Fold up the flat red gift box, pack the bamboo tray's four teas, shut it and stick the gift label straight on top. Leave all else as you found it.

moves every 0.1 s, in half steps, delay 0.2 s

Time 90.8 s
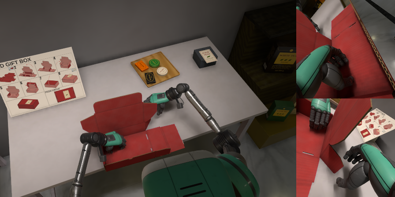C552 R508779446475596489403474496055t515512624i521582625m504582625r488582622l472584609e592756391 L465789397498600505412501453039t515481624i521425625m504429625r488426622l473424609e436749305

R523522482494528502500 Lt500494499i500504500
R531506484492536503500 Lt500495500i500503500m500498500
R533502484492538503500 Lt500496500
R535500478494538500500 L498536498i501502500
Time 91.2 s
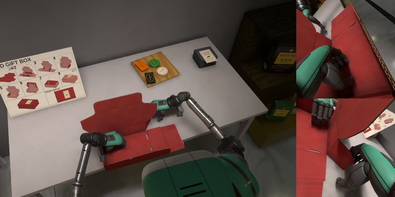C552 R512784442472596491404473512055t515512624i521582625m504582625r488582622l472584609e601760384 L465789397498600505412501453040t515481624i520426625m504428625r488426622l473424609e436749305

R538498467496536498500
R537496452500530494500 Lt500493500i501503500
R532494438505522490500 Li500503500m500501500
R515492427510510493500 Lt500492499
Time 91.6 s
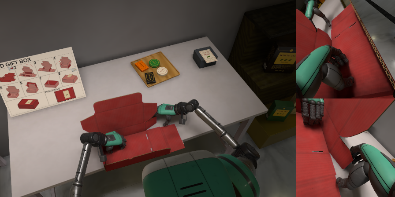C552 R520784435471596496410475536055t515512624i521582625m504582625r488582622l472584609e616759375 L465789398498600505412501453040t515482624i521426625m504427625r488426622l473424609e436749305

R497490424512500499500
R477486429512492505500
R460482438513486509500 Lt500493500
R443484452513486511500
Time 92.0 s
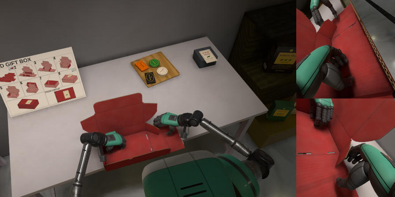C552 R521781420473596505411473537055t515512624i521582625m504582625r488582622l472584609e625757366 L465789398498600505412501453040t515482624i520426625m504428625r488426622l473424609e436749305

R432488464515490511500
R424498473513502509500
R422506475510516507500 Lt500494500m500499500
R427512483508522505500 Li500502500
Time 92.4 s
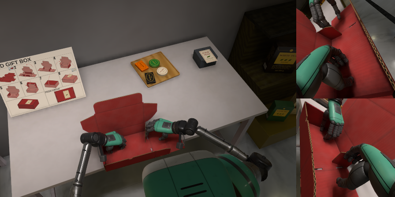C552 R508778412465593514412463529054t515512624i521582625m504581625r488582622l472584609e620763365 L465789398498600505412501453040t515482624i520426625m504428625r488426622l473424609e436749305

R435512492508524503500m500501500 Lt500495500
R458510503506516502500
Rr500501500
Lt500494500
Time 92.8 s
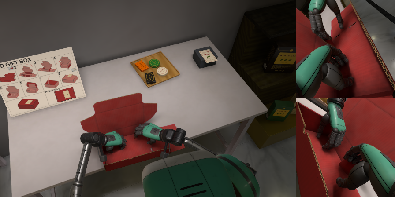C552 R496780409465591524418458539055t515512624i521582625m504582625r488582622l472583609e607774360 L465789397498600505412501453040t515482624i520426625m504427625r488426622l473424609e436749305

R498502504
Lt500493499i501503500
Rl500502500
R504502506498498500500
